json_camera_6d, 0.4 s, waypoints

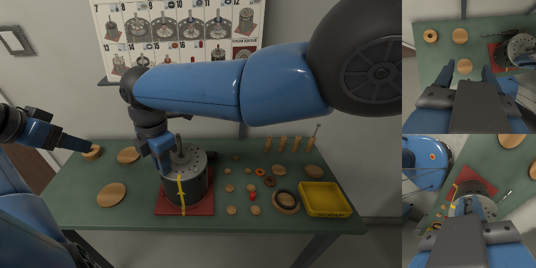R -99 86 488, 5 77 64, -69 -44 58, 18. L -307 23 450, 24 28 93, 94 18 -29, 66. Base. Camera 1314, -5 -77 -64
{"right": {"position": [-0.099, 0.086, 0.488], "rotation": [-0.726, 0.463, -0.508, -0.686, -0.438, 0.581], "gripper": 0.018}, "left": {"position": [-0.307, 0.023, 0.450], "rotation": [0.251, -0.942, 0.221, 0.939, 0.181, -0.294], "gripper": 0.066}, "base": [0.000, 0.000, 0.000]}

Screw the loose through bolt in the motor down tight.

{"right": {"position": [-0.099, 0.085, 0.487], "rotation": [0.081, 0.630, -0.772, -0.996, 0.089, -0.032], "gripper": 0.000}, "left": {"position": [-0.307, 0.023, 0.450], "rotation": [0.251, -0.942, 0.221, 0.939, 0.181, -0.293], "gripper": 0.066}, "base": [0.000, 0.000, 0.000]}
